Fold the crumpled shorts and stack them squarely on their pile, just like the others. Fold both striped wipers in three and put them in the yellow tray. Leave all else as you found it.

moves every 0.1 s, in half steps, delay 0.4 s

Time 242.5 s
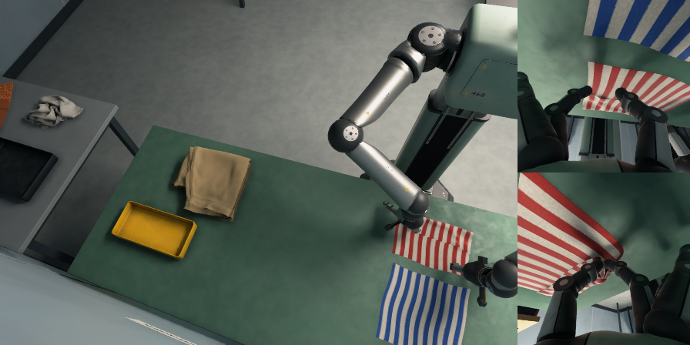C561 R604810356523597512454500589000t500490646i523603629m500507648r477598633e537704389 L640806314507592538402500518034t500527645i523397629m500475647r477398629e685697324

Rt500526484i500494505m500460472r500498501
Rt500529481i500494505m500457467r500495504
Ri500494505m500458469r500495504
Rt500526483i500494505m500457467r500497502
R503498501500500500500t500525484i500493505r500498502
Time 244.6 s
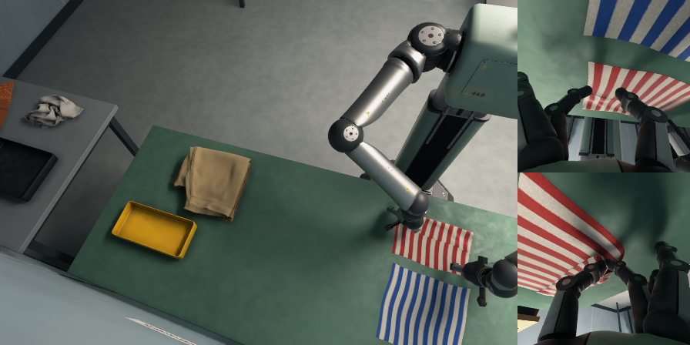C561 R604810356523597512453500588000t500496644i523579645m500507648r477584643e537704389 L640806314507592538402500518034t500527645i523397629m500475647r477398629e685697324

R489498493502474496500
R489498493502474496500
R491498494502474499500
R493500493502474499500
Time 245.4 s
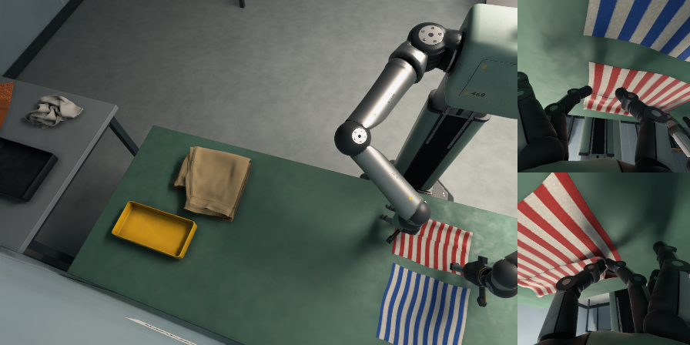C561 R599810353520595522427500568000t500496644i523578645m500507648r477584643e541701383 L640806314507592538402500518034t500527645i523397629m500475647r477398629e685697324

R495502496502482499500
R499502498502486499500
R499502498500490500500
hold
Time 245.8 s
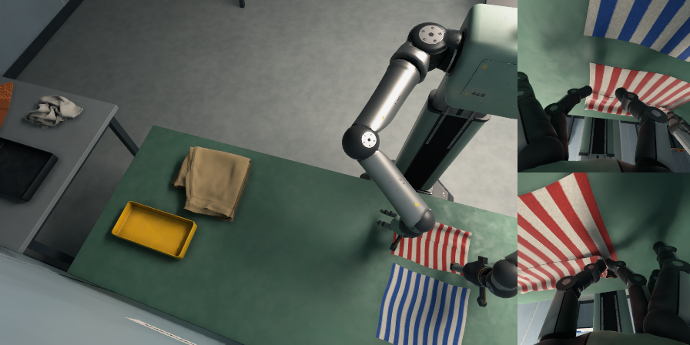C561 R597811351517594528415500553000t500496644i523578645m500507649r477584643e546700379 L640806314507592538402500518034t500527645i523397629m500475647r477398629e685697324

hold
hold
R499496503t500521487i500502499m500461471r500503498
R498496501t500505496i500510495m500481487r500511492
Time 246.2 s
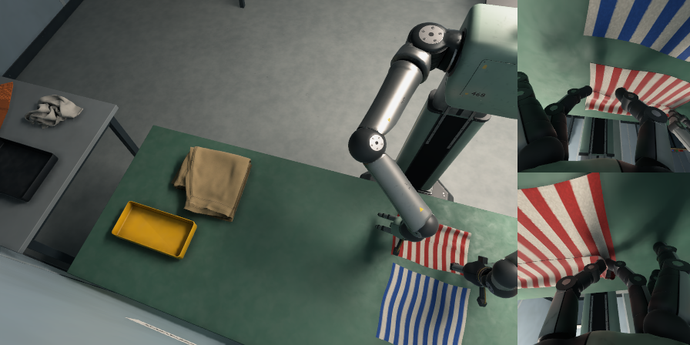C561 R597811351515594531410500543000t500496644i523578645m500507649r477584643e549699377 L640806314507592538402500518034t500527645i523397629m500475647r477398629e685697324

Rt500485501i500519489m500508497r500517487
R498498501t500478501i500518489m500518498r500516489
R498496501t500475502i500513491m500520499
R498496501t500485501i500509493m500514500r500505496
R498498501t500494500m500505500r500505496
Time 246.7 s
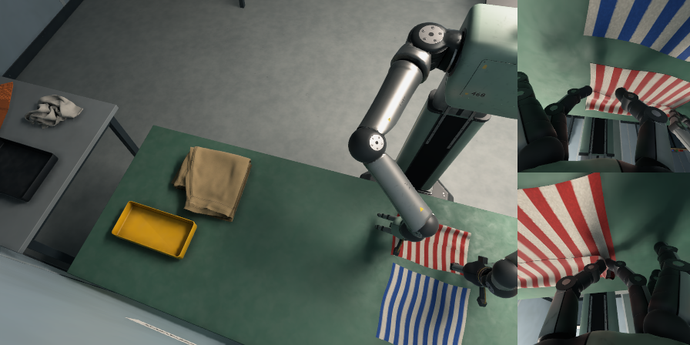C561 R596811350515594531410500543000t500496643i523580644m500507648r477585643e549699377 L640806314507592538402500518034t500527645i523397629m500475647r477398629e685697324

Rt500499500
R501498502
hold
hold
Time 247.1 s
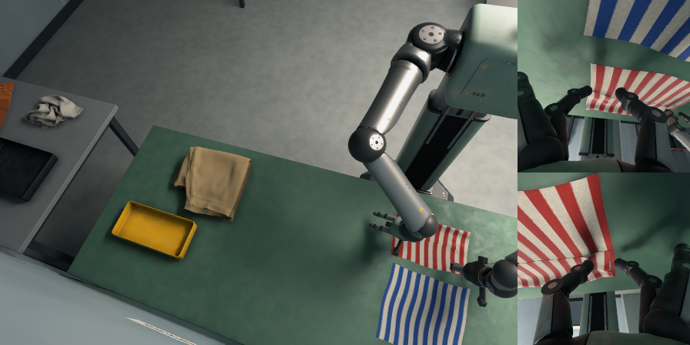C561 R596811350515594531410500543033t500474645i523599632m500525646r477599632e549699377 L640806314507592539402500518034t500527645i523397629m500475647r477398629e685697324

hold
R497492490
R493486476
R490484457502502499500
R491486442502504499500
R496492437503508498500
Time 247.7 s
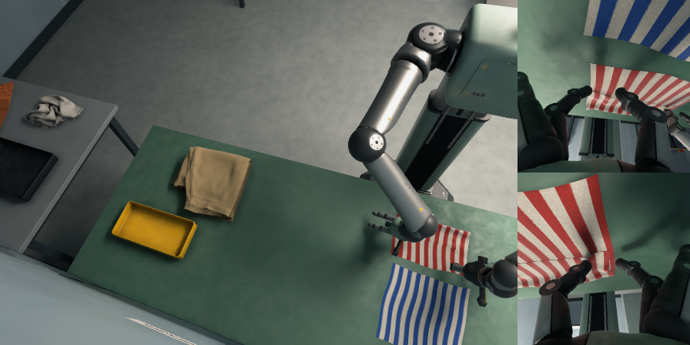C561 R595811350515594531410500543035t500473645i523602629m500526646r477602630e549699377 L640806314507592538402500518034t500527645i523397629m500475647r477398629e685697324

R499498437506512499500
R502502454506510499500
R505500469503506498500
R503498486
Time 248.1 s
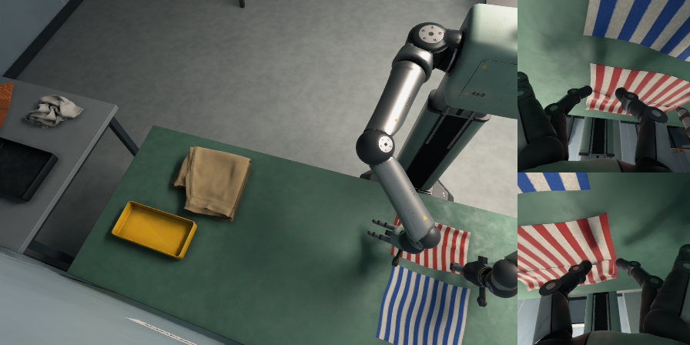C561 R593808339516594531411500545035t500473645i523602629m500526646r477602630e554697373 L640806314507592538402500518034t500527645i523397629m500475647r477398629e685697324

hold
hold
hold
hold
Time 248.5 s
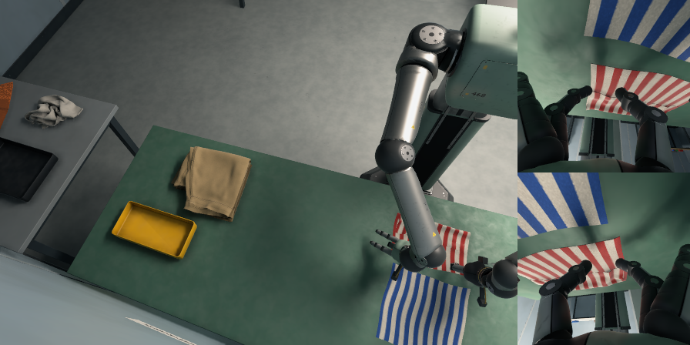C561 R594808330520592534414500550035t500473645i523602629m500526646r477602630e566700368 L640807314507592539402500518034t500527645i523397629m500475647r477398629e686697324

R499502503t500503500m500497500 L501504502t500499500m500502500
R498508501t500506499i500499501m500491498r500500499 L498510501t500494499i500502502m500509498r500502501
R497514499t500501500i500500499m500500501r500501499 L497516502t500498500i500500499m500501500r500499500
R496516500t500503499i500499500m500496499r500501499 L497522502t500495499i500501501m500507498r500500501
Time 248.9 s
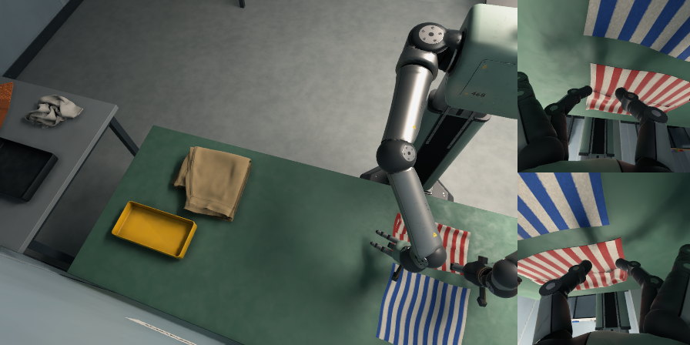C561 R594808329520592534413500550035t500473645i523602629m500526646r477602630e567700367 L640806314507592538402500518034t500527645i523397629m500475647r477398629e686697324

R496518500t500499500i500501499m500502501 L497524502t500501500i500499499m500497501r500498499
R495516499r500503497 L496522500t500501500i500497497
R497512499t500499501 L496516500i500498498
R498508501 L499512503i500498498
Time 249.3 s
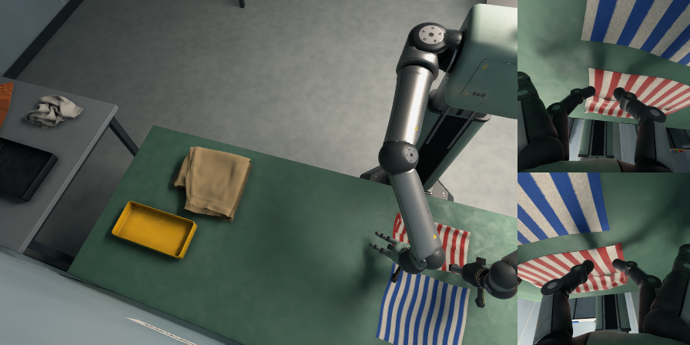C561 R593811329520592534413500550028t500476644i523601630m500522646r477600632e568702367 L639809313507592539402500518027t500524645i523399630m500479646r477398630e684699324

R499504503r500504497 L501506502
Li500497497
Rr500502498 Lt500502501
hold
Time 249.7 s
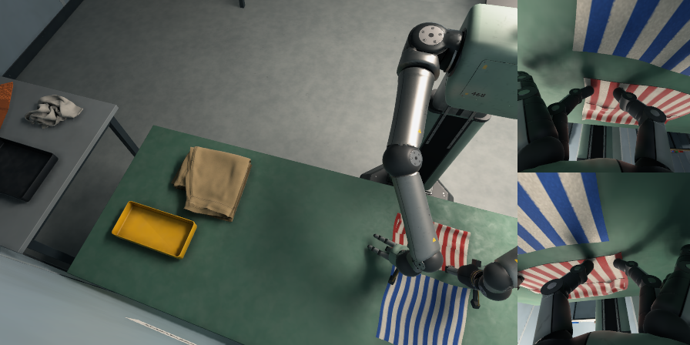C561 R592814328520592534413500550029t500476644i523603629m500522646r477600631e572705367 L638814313507592539402500518028t500523644i523399631m500477647r477397629e680703326

Rt500501500m500499500 Lt500501501i500498498m500501500
R501504502t500504500m500495500 L499506503t500497501m500504500
R503504501
R503504501t500504500m500495500 L498506504t500496500m500504500
R501504502t500504500m500495500 L498506504t500496500m500504500
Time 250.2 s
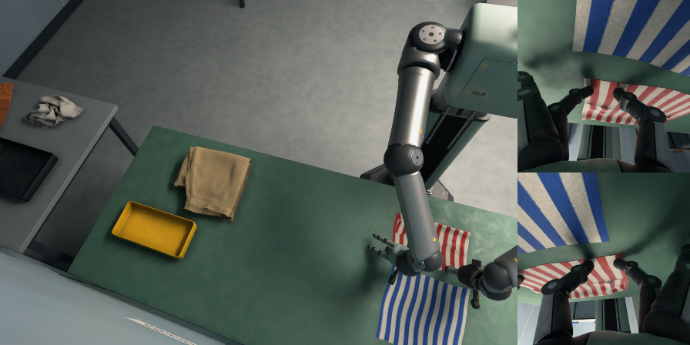C561 R592814328520592534413501550029t500476645i523603629m500522646r477603629e572705367 L638814313507592539402500518028t500523644i523399631m500477646r477397629e679703327

R501502502t500504500m500495500 L499506503m500504500
R504502502m500495500 L499506503t500497501
Rt500504500m500495500 L499506503t500497501m500504501
R503504501m500495500 L499506503t500497501m500504501
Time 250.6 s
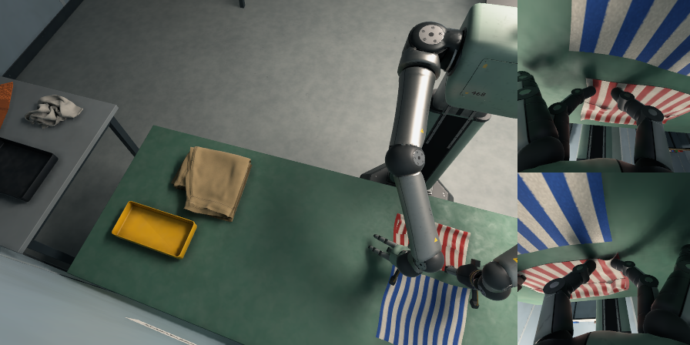C561 R593814327520592534413501550020t500479644i523603629m500518646r477603629e573705366 L637814313506592539402499518021t500520644i523400632m500481646r477397629e679703327

R503502501t500504500m500495500 L499506503t500497501m500505500
R503502501t500503501m500495500 L499506503t500496501m500506500
Rt500503501m500495500 Lt500496500m500506500
Rt500504501m500495500 Lt500496500m500505500
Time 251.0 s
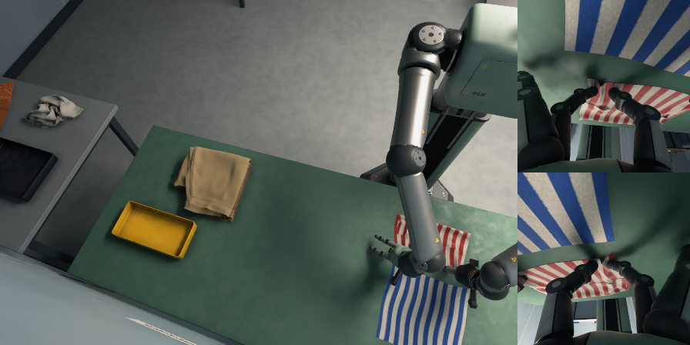C561 R594814327520592534413501550012t500483644i523603629m500512646r477603629e574705366 L636814313507592539402499518014t500516644i523400632m500484647r477397629e678703327

Rt500504500m500495500 L504508502t500495500m500506500
R499504505t500505500m500495500 Lm500505500
Rt500506500m500495500 Lt500495500m500506500
Rm500495499 Lt500494500m500507499
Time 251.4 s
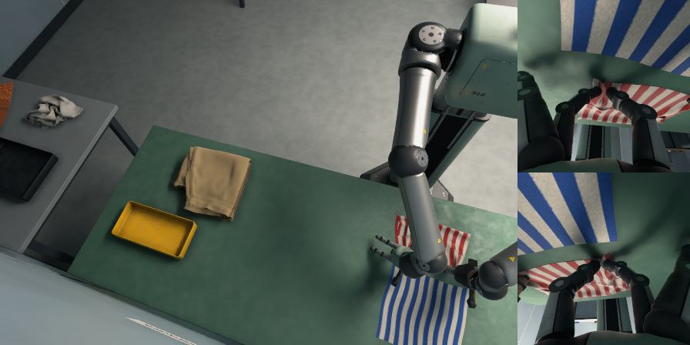C561 R595814326520592534413501550003t500486645i523603629m500506647r477603629e575706366 L635814314506592539402499518004t500512645i523400632m500490647r477397629e677703328

Rt500503499m500496498 Lt500498499m500504498
Rt500514494i500497503m500480490r500497502 Lt500487494i500499499m500520490r500502501
R498506508t500524488i500494505m500466478r500494505 L508508505t500477488i500502501m500534479r500505504
R498500513496502505500t500530482i500494505m500458467r500494505 L510502508495500499500t500470482i500505504m500542469r500506505
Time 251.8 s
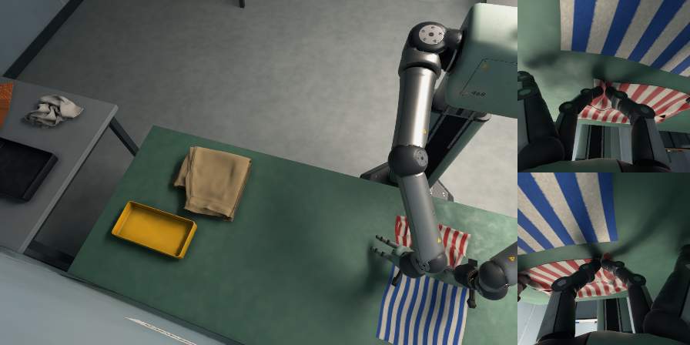C561 R595814326520592534413501550000t500487646i523603629m500505648r477603629e575705366 L635813313506592539402499518001t500511646i523400632m500492648r477397629e677703328

R500490516488500507500i500494505r500494505 L511490510487500501500i500506505r500506505
R504476518482500509500i500494505r500494505 L509478515480500505500i500504503r500506505e573480474
R507464519477500509500t500527484i500494505m500461471r500493505 L507468519476500510500t500473485i500503502m500539473r500507505
R509464523473500509500t500522489i500493505m500468480r500493504 L509466523473500509500t500478489i500504502m500532481r500507504
R508468525469500510500t500516493i500494504m500476487r500493504 L509468523471500510500t500484493i500504503m500523488r500507504
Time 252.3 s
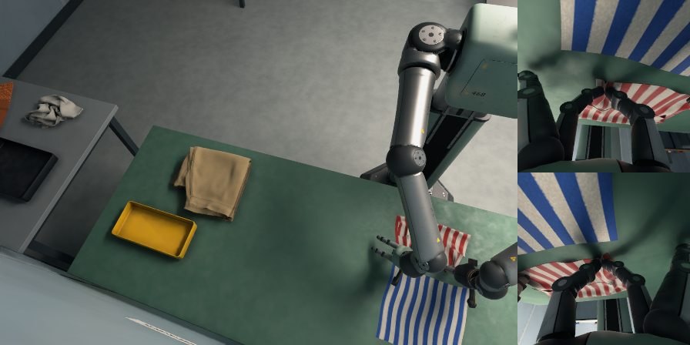C561 R594814327519593532414501551000t500488646i523598633m500504648r477598633e572704366 L635813314506593537402499518000t500511645i523405635m500494647r477401632e679703327

R508474525469500510500m500477487r500493504 L510472524470500512500i500505503r500507504
R508478525471500510500t500516493i500497502r500493504 L509476523470500512500i500505503r500507504
R510480524471500510500r500493504 L508482525472500512500t500484493i500502501r500507504
R511484526471500510500r500494503 L510484524472500512500i500501501r500506503
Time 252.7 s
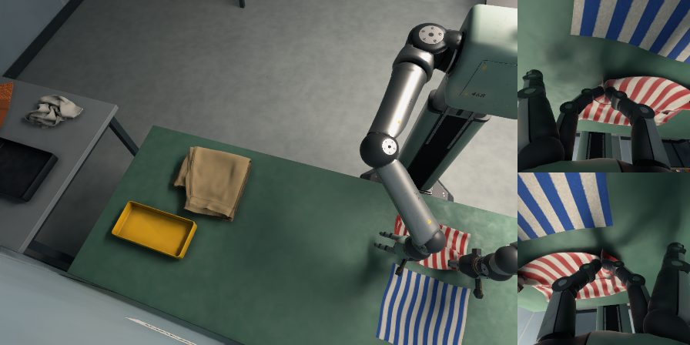C561 R595808330513598517413503550000t500488646i523592638m500504648r477590639e554698373 L637808316501598521402497519000t500511645i523410639m500494647r477410639e696697321

R509488527471500510500i500500499 L510486524471500510500i500501500
R508490525471500510500i500501499 L510490524471500510500i500501500r500503501
R508494525470500512500i500499500 L510494524470500512500i500499499
R507496526470500512500i500496502r500499500 L510496524470500512500i500502501
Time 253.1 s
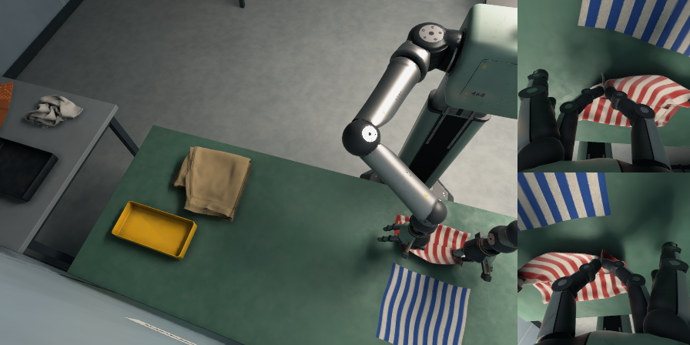C561 R597803335505600494413507549000t500488646i523587641m500504648r477582643e544694380 L639803321492600498402493520000t500511646i523415643m500493647r477418643e708693320

R509496527471500510500 L510496524471500510500i500503502
R510498529471500510500i500495502 L511500526471500510500
R512504530470498512500i500496502 L510504529470500512500i500501500
R510508531470500512500t500517492i500496502m500475486 L510508529470500512500t500483492m500525487
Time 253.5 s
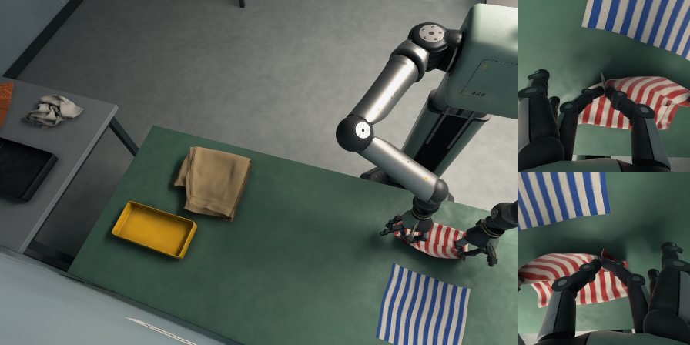C561 R598801339496596472412511547000t500488646i523587641m500504648r477578645e541694383 L641801325484596476403489522000t500511646i523416643m500493647r477422645e712693320

R511512533470500512500i500497501 L512512530469500510500t500484493m500523488e467548508
R511514533470500512500t500520490m500471482 L513514532470500512500i500502501
R513518532473500509500t500523489m500467479 L513516532473500509500t500482491i500503501m500527485
R514520534476500507500t500525486m500464475 L513520532476498507500t500479489m500530482
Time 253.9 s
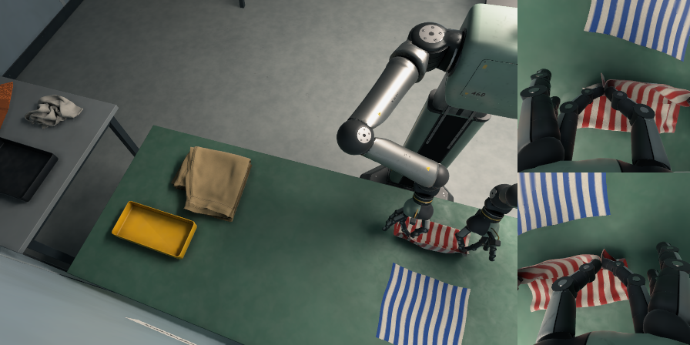C561 R600801345489587451411514544000t500488646i523581644m500504648r477577645e542699382 L643801330476587456404486525000t500511646i523419644m500493647r477422645e711698320

R510518529481500507500t500527484m500461471 L509518527481500507500t500476487i500502501m500534478
R507516524485500507500t500530482m500458467 L508516521485500507500t500474486m500537475
R504508514t500527484m500461471 L503508512490500503500t500479489i500502501m500530482r500501501
R503502505t500522489i500498501m500468480r500498501 Lt500484493i500503501m500522488r500502501
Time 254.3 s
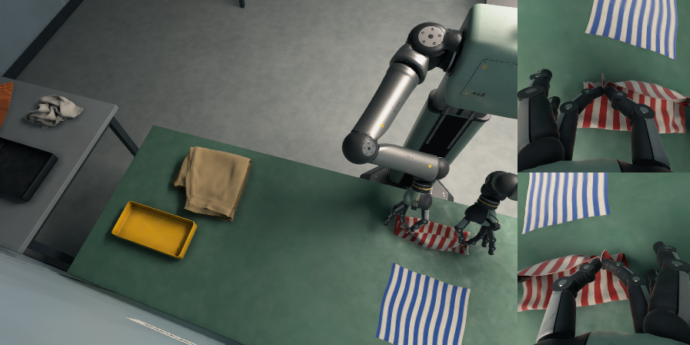C561 R602804351483574434410516541000t500488646i523578645m500504648r477577645e547713383 L645804336470573439405484528000t500511646i523420644m500494647r477422645e707711324

Rt500516493i500497502m500476487r500497501 Li500502500r500501500
R504498502498500501500t500515493i500498501r500498501 Li500500499m500523488
R502498503r500501500 Li500498499
Ri500501499m500476487 Lr500499500
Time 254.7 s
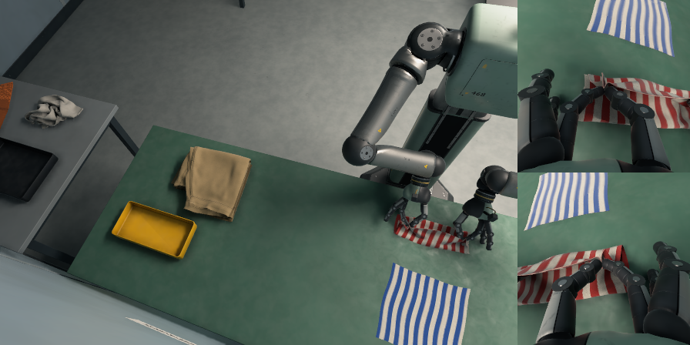C561 R604807356480566427410516539000t500488645i523578645m500504648r477577645e549724388 L647807340467565432406483529000t500511646i523422645m500494647r477422645e706720327

hold
Ri500502499 Lr500499500
L500498500
hold
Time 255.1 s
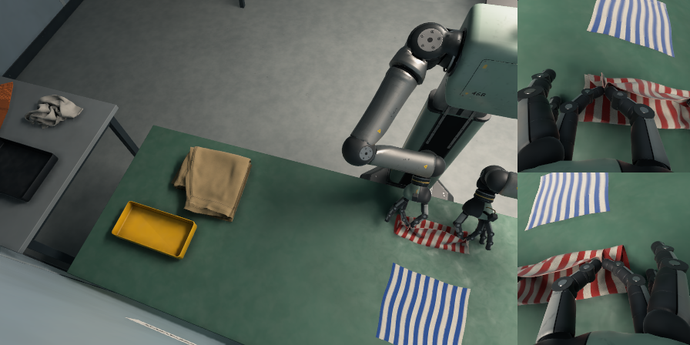C561 R604807356480565427410516539000t500488646i523575646m500504648r477576646e549725388 L647807340467565431406484529000t500511646i523424645m500494647r477424645e706720327

hold
hold
hold
hold
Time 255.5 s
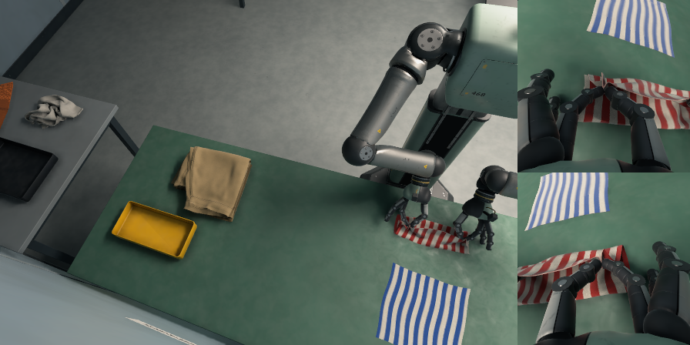C561 R604807356480565427410516539000t500488646i523577645m500504648r477577645e549725388 L647807340467565431406484529000t500511646i523422645m500494647r477422645e706720327

hold
hold
hold
hold
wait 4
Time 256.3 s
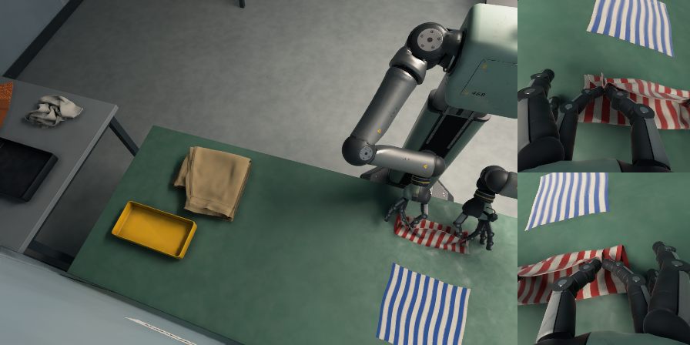C561 R604807356480565427410516539000t500488646i523577645m500504648r477577645e549725388 L647807340467565431406484529000t500511646i523422645m500494647r477422645e706720327

hold
hold
hold
hold
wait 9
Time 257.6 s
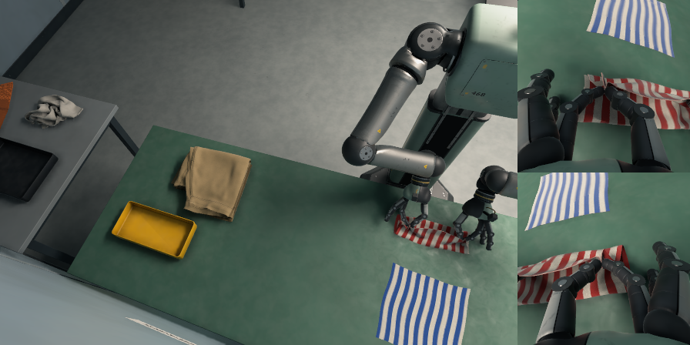C561 R604807356480565427410516539000t500488646i523577645m500504648r477577645e549725388 L647807340467565431406484529000t500511646i523422645m500494647r477422645e706720327

hold
hold
hold
hold
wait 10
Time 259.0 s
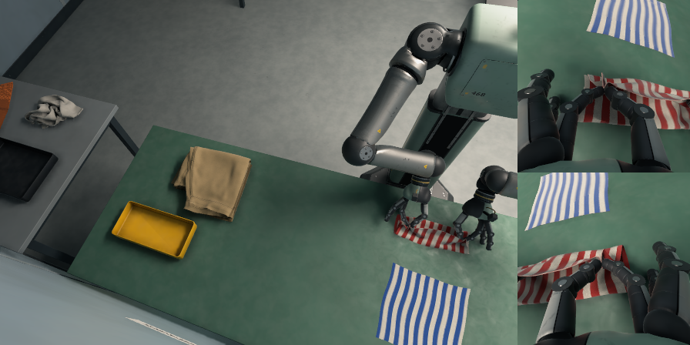C561 R604807356480565427410516539000t500488646i523577645m500504648r477577645e549725388 L647807340467565431406484529000t500511646i523422645m500494647r477422645e706720327

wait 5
R500498504497500499500 L501498502498500501500
R501498506494500501500e506496491 L502498503494500501500
R502498508490500503500e508506498 L504500507490500503500
R502498511487500506500e509514504 L507500507487500506500
R500500512489500505500e508514502 L504498507489500505500
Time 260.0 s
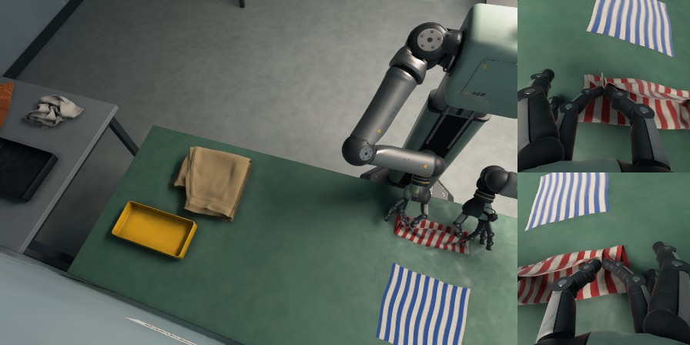C561 R604807356480565427410516539000t500488646i523577645m500504648r477577645e549725388 L647807340467565431406484529000t500511646i523422645m500494647r477422645e706720327

R500498507492500502500e505508501 L503498505492500502500
Re504504500
hold
L501498502
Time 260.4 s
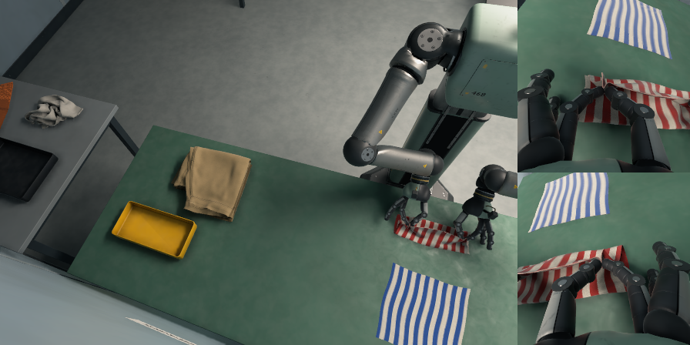C561 R604807357478560423409517538000t500488646i523577645m500504648r477577646e550727388 L647807340466560428406483530000t500511646i523422645m500494647r477422645e705723328

hold
hold
R499498503t500512494i500504499m500481489r500503498 Lt500488494i500497499m500518490r500497498
R499498505t500500498i500514493m500499496r500513493 L504498502t500501497i500487493m500502496r500487493
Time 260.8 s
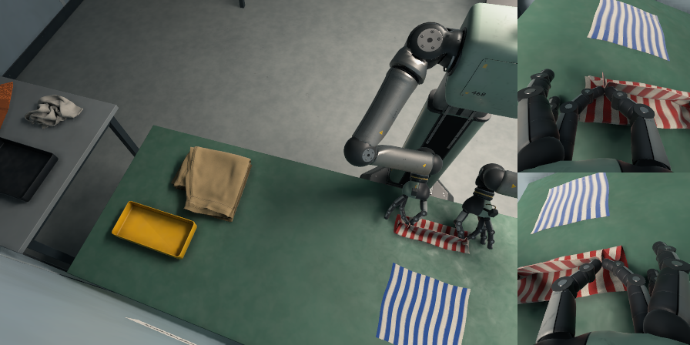C561 R604807358478557421409517538000t500488646i523577645m500504648r477577646e551728389 L648807341465557426406483531000t500511646i523422645m500494647r477422645e704724329

R499498505t500487499i500517490m500517499r500514492 L507498503t500514499i500483490m500485499r500480488
R500498507t500484500i500519487m500522500r500518489 L508498505t500518500i500482489m500480500r500483489
R500498507t500484500m500522500r500515489 Lt500517501i500486490m500480501r500487490
R499498505t500491500i500509493m500512500 L505498504t500509500i500491493m500489500r500492494
R497498507m500504500 L505496504m500496500
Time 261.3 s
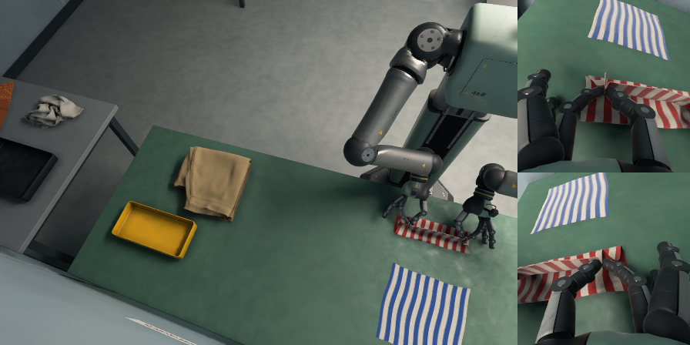C561 R604807358478557421409517538000t500487645i523586642m500505647r477584642e551728389 L648807341465557426406483531001t500512645i523415641m500493646r477415641e704724329

R497496507r500504496 L506496506
R500496507r500504496 L505498504
R500498507 L505498504
hold
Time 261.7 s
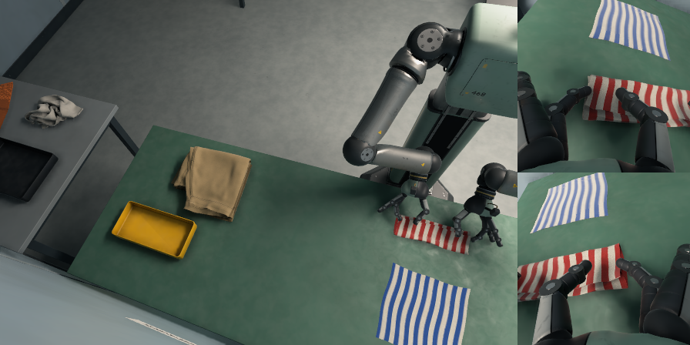C561 R603807359478557421409517538037t500472645i523602630m500527646r477599633e550729390 L649806341465557426406483531037t500528645i523398630m500473646r477398630e705724329

L502498503
Rr500504496 L501498502
hold
hold
